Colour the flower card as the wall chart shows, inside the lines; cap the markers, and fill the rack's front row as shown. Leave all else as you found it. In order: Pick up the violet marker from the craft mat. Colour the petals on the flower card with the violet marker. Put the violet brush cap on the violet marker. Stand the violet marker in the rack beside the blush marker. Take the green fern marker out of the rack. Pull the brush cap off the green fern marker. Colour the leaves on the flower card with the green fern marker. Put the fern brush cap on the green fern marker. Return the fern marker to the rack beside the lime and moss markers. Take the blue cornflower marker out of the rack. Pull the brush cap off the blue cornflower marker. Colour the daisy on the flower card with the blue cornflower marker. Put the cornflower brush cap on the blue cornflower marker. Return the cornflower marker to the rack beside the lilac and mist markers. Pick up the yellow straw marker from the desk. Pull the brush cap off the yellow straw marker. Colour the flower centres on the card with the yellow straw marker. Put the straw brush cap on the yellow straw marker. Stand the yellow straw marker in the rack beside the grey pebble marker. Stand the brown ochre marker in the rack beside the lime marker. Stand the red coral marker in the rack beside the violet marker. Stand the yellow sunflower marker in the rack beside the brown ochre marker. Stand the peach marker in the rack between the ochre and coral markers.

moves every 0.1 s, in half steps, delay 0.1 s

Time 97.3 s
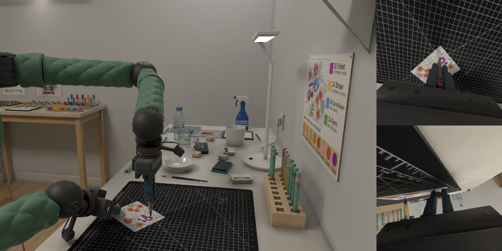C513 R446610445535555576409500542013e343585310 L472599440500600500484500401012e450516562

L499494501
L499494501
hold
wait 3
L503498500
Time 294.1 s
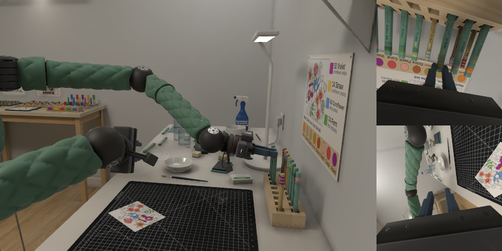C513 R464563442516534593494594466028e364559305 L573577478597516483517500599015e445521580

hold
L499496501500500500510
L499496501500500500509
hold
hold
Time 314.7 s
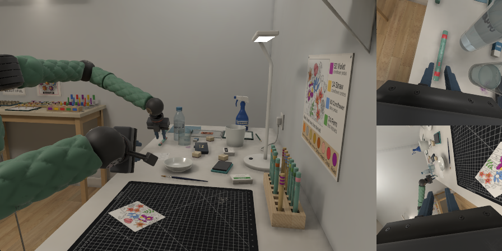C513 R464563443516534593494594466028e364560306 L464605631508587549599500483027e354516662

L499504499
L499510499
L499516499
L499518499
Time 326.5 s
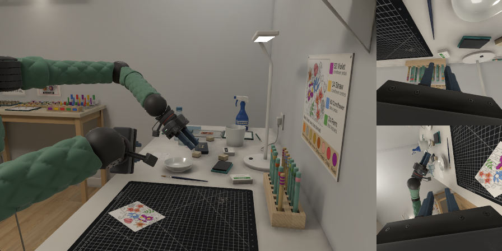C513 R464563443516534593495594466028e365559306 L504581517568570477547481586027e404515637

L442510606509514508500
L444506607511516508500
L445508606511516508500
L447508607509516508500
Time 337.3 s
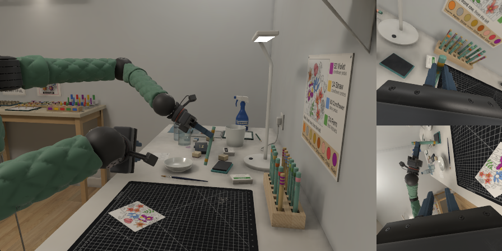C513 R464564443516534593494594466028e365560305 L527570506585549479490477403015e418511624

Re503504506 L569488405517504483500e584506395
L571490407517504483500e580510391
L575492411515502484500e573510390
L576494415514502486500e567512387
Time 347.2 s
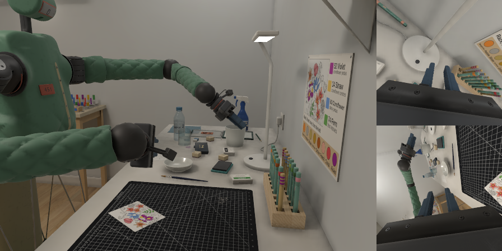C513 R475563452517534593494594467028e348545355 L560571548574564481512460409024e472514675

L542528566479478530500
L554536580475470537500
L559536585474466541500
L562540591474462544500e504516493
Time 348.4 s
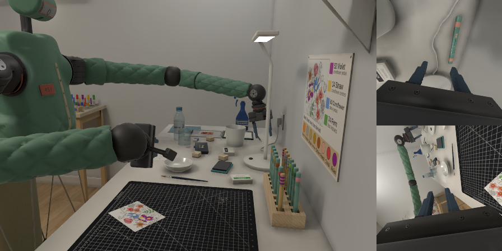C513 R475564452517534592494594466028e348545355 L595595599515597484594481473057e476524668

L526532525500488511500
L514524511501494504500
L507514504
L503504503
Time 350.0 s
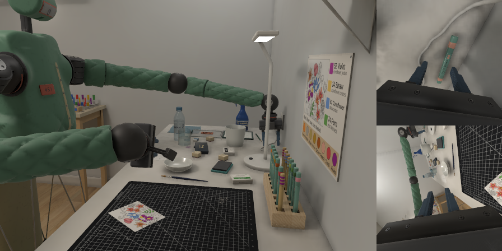C513 R475564452517534593494594467028e348545355 L606608604506599485599492486057e482531651

L500516500
L499510501
L499504501
L497502503
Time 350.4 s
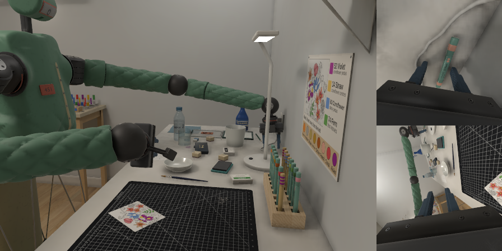C513 R475563452517534593494594467028e348545355 L607612604506599485599491485057e483534649

hold
L496498501500500500460
L497496500500500500460
L499498501500500500460
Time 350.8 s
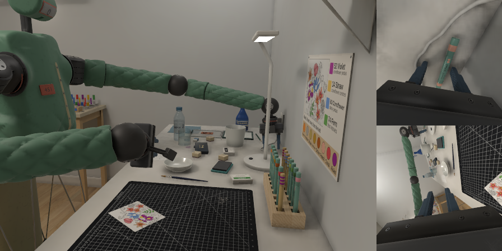C513 R475563452517534593494594467028e348545355 L607612604506599485599492485045e483534648

L497498503500500500460
L497498503500500500477
L497496503
hold
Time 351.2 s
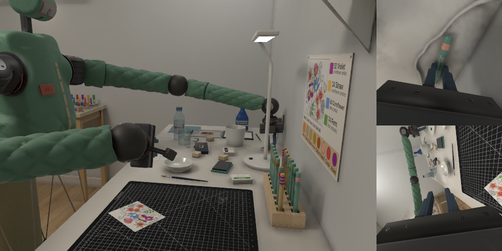C513 R475563452517534593494594467028e348545355 L607612604506599485599492485015e483534648

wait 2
L497498500
L496500501
L497500503
L497500503
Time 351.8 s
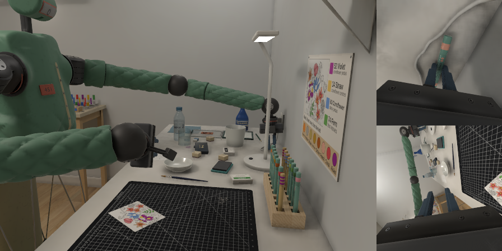C513 R475563452517534593494594467028e348545355 L607612604506599485599492485015e483534648

hold
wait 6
L496496501
L496490501e508498474
L492480503
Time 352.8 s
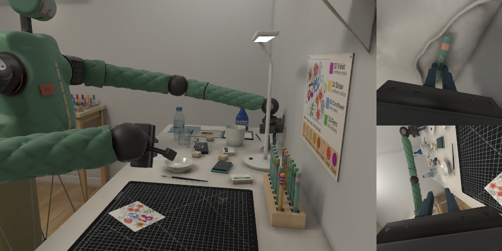C513 R475564452517534593494594467028e348545355 L607612604506599485599492485015e483534648

L489468503
L486466506
L485468505
L486476503
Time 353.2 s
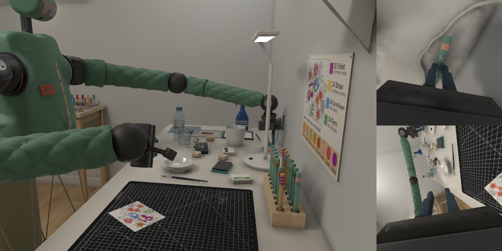C513 R475563452517534593494594467028e348545355 L605607605506599485599492485015e482530653

L490482502
hold
L497494503
hold
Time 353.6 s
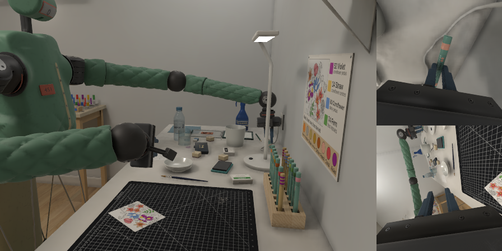C513 R475563452517534593494594467028e348545355 L603604605506599485599492485015e481529656

hold
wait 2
L489490500
L480482498
L466472489499502496500
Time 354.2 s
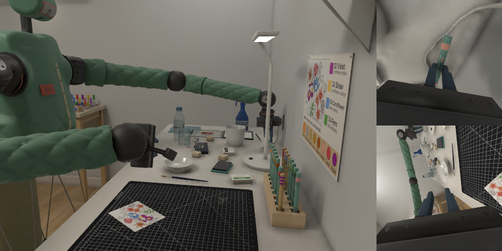C513 R475564452517534593494594467028e348545355 L602603605506599485599492486015e481528657

L453466480498506493500
L441468463500512489500e481486540
L433472443500518483500e482484538
L431478425501522476500
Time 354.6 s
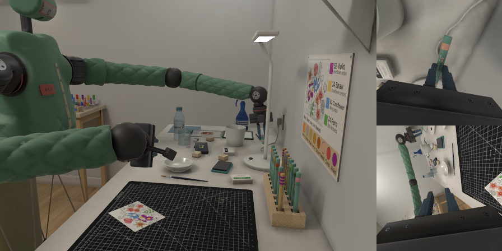C513 R475563452517534592494594466028e348545355 L591597598513598485597484479015e476525668

L433484413501526473500
L436490402504528470500
L440488401505530469500e504500493
L444486399507530467500e511498483
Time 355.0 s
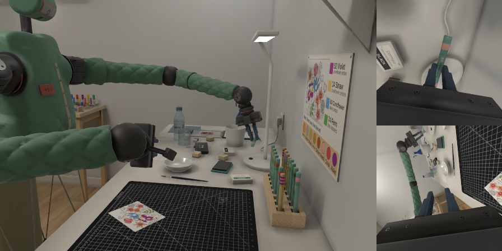C513 R475563452517534593494594467028e348545355 L578594579530594483586466461015e471523676

L447486396508528466500e515498476
L451488395511528466500e522506463
L456482393512528464500e527504451
L459484396514526466500e529500447
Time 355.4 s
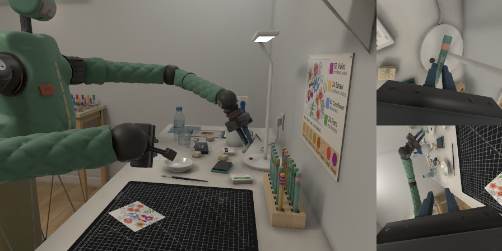C513 R475563452517534593494594467028e348545355 L567591556549585481564451441015e473521673

L459486393515526467500
L464484393516524466500
L467484393518522464500
L468482389521520464500e538506406
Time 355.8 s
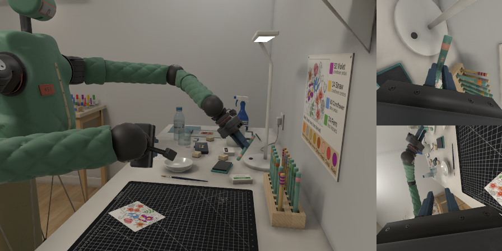C513 R475563452517534593494594467028e348545355 L558588529568571480534446423015e481522657

L474482392521520464500e538500395
L478484390523518464500e535500389
L480482389525516463500e532500381
L482480386525516463500e528498374
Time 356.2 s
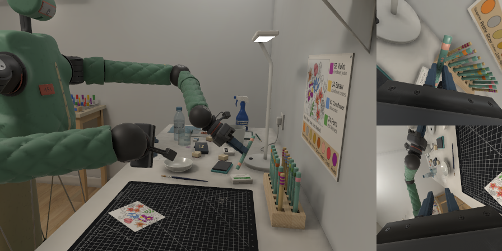C513 R475563452517534593494594467028e348545355 L554586507580556481512453413015e487521641

L487480387526514464500e522496371
L491480386528512466500e516496363
L494480386529510464500e509494358
L498480390529508464500e502494354
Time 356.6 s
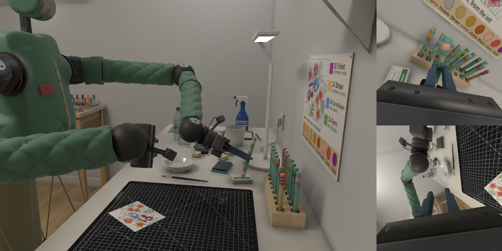C513 R475563452517534593494594467028e348545355 L552581479592535482491475404015e492517607

Re511512503 L504482392526506467500e490498357
L514484402525506471500
L521482420519504477500
L527498451514502486500
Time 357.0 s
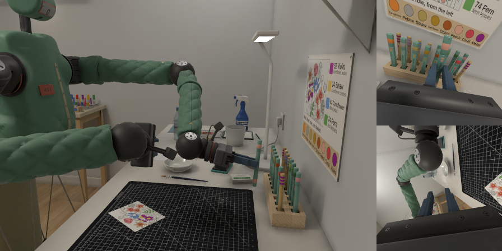C513 R475563452517534593494594467028e348545355 L554579459597519483484494401015e491515587

L535498470508500491500
L538504487
L535506492
L532504498
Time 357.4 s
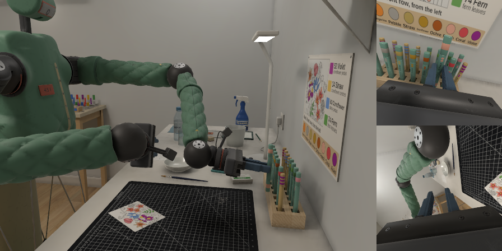C513 R475563452517534593494594466028e348545355 L562580453598514484484500401015e489517576

L527502498e494516472
L518500498
L510498498
L504498501
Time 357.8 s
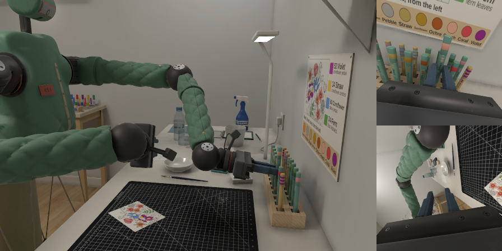C513 R475563452517534593494594467028e348545355 L568581451598514484483500401015e488519573

hold
hold
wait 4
L499494504
hold
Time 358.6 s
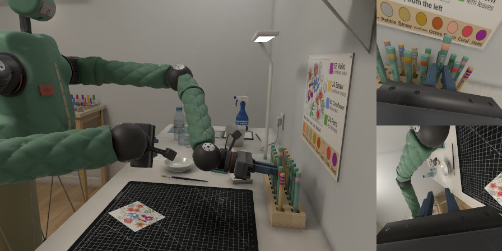C513 R475563452517534593494594467028e348545355 L568581452598514484483500401015e488519573

hold
hold
L499500501
L499506501
L499510501
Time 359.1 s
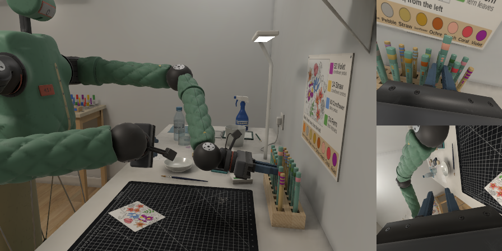C513 R475563452517534593494594467028e348545355 L568581452598514484483500401015e488519573

L499512501
L499514501
L497516503
L499520504
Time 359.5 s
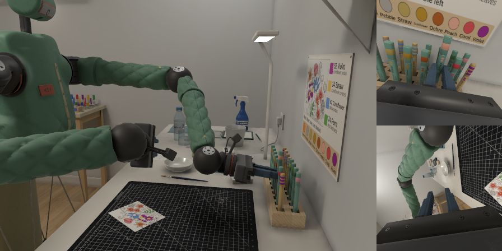C513 R475563452517534593494594467028e348545355 L568584451598514484483500401015e488521573

L499526504
L499526501
L499522501
L497516503
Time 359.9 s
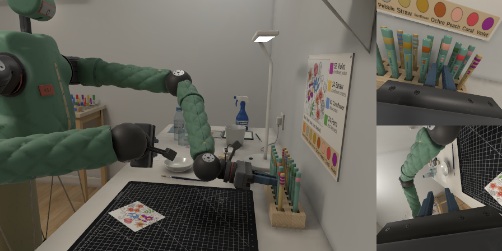C513 R475563452517534593494594467028e348545355 L568590452598514484483500401015e487525572

L497508503
hold
hold
hold
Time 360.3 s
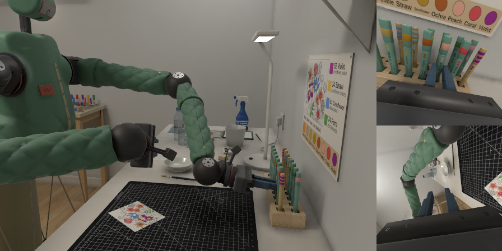C513 R475563452517534593494594467028e348545355 L568593452598514484483500401015e487527571

L499496501500500500510
L499496501500500500509
hold
hold
hold
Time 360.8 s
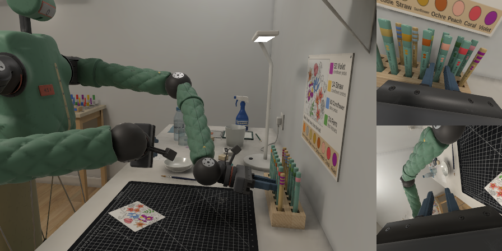C513 R475563452517534593494594467028e348545355 L568593451598514484483500401024e487527571

hold
hold
hold
R497496492500500500540 L493496504
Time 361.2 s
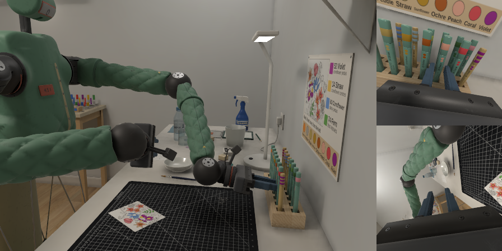C513 R475563452517534593494594467028e348545355 L568593451598514484483500401024e487527571

R494496480500500500540 L486494506
R493496476500500500540 L475488506e497496494
R494496475500500500540 L463482509
R495498479499500499540 L447474518
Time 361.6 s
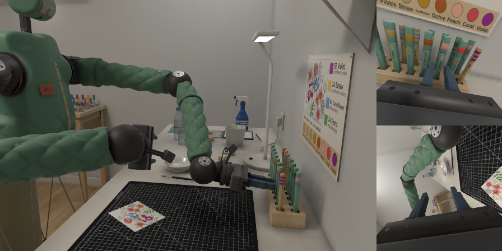C513 R474563448517534593494594467066e346544354 L564592452598514483483500401024e487526572

R497498486500500500536 L431468525500500500540
R497496497 L423460534499500499540
L419458541499500499540e508474530
R497498503 L426464539500500500540
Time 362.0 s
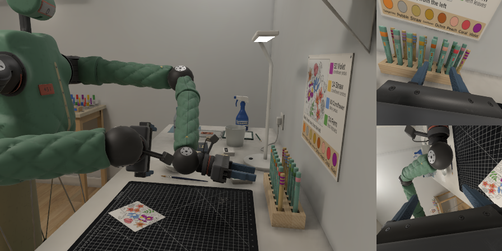C513 R474563445517534593494594467110e345543354 L549585458598514483483500401062e489521580

L440470534500500500540
L458482523
L478490515
L490492507
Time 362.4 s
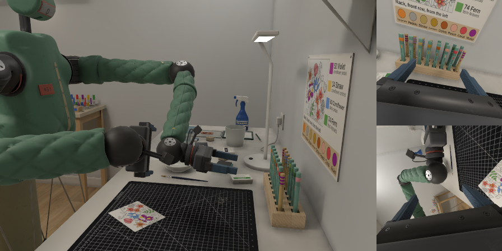C513 R474563445517534593494594467110e344543354 L538580464597514483483500401110e491515586

hold
L499496501
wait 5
R499496504
hold
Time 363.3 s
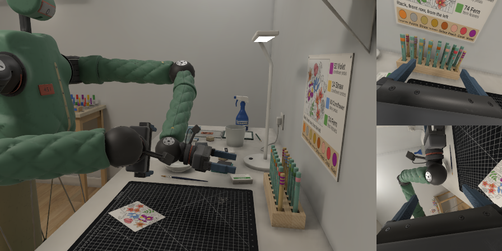C513 R474563445517534593494594467110e345543354 L538580464598514483483500401110e491515587

hold
hold
hold
hold
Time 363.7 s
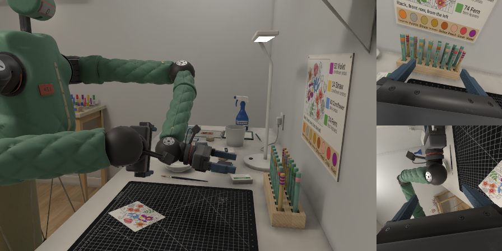C513 R474563445517534593494594467110e345543354 L538580464598514483483500401110e491515587

hold
hold
hold
hold
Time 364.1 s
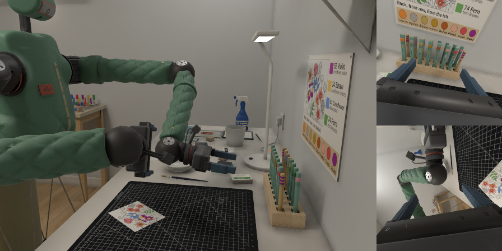C513 R474563445517534593494594467110e345543354 L538580464598514483483500401110e491515587

done
